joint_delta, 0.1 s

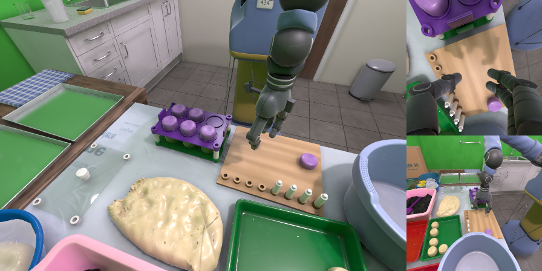R joints 115 16 -118 108 -63 16 28, 699 14 106, 0 -1 -100, -88 47 -1, 53, tips 0 -39 176, 15 38 178, -15 37 178. Torso joints 563. Camera 1119 -44 520, -66 -20 -72, -27 96 -2

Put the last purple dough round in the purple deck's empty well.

R480450515470502497526501t500501500i500500500
